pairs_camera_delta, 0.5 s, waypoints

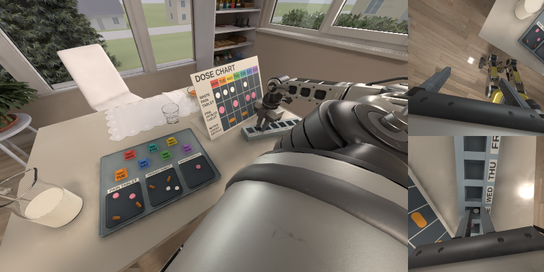R 270 -41 645, 0 69 72, 49 63 -60, 21. L -360 239 -56, 0 70 72, 67 -53 52, 110. Base. Head -48 46. Camera 1234, 0 -70 -72

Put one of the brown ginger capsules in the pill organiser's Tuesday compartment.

R: position x=-13 y=-1 z=-13 rotation rx=-0.5 ry=-0.9 rz=-0.9 | base forward=+0 left=+0 turn_left=+0.0
